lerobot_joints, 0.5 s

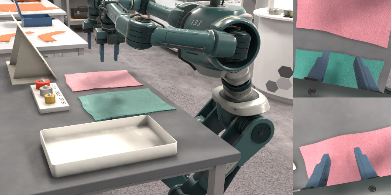R joints 112 67 -101 103 -89 101 118, 439 -388 938, 2 -18 -98, -100 -10 0, 44. L joints 97 0 -82 83 96 -87 0, 412 -128 943, 2 -20 -98, -99 -10 0, 45. Torso joints 283. Base. Camera 609 1356 1316, -22 -91 -34, -97 23 1
{"right_j1.pos": 111.6, "right_j2.pos": 67.1, "right_j3.pos": -101.5, "right_j4.pos": 102.6, "right_j5.pos": -89.2, "right_j6.pos": 101.5, "right_j7.pos": 118.2, "right_grip.pos": 40, "left_j1.pos": 97.4, "left_j2.pos": -0.3, "left_j3.pos": -82.3, "left_j4.pos": 82.8, "left_j5.pos": 96.4, "left_j6.pos": -86.5, "left_j7.pos": -0.1, "left_grip.pos": 40, "t1.pos": 282.8, "forward.pos": 0.0, "left.pos": 0.0, "turn_left.pos": 0.0}

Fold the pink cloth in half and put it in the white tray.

{"right_j1.pos": 108.5, "right_j2.pos": 68.0, "right_j3.pos": -104.9, "right_j4.pos": 104.5, "right_j5.pos": -91.7, "right_j6.pos": 95.6, "right_j7.pos": 119.5, "right_grip.pos": 40, "left_j1.pos": 93.6, "left_j2.pos": -4.0, "left_j3.pos": -85.4, "left_j4.pos": 79.5, "left_j5.pos": 92.8, "left_j6.pos": -82.9, "left_j7.pos": -0.9, "left_grip.pos": 40, "t1.pos": 283.6, "forward.pos": 0.0, "left.pos": 0.0, "turn_left.pos": 0.0}
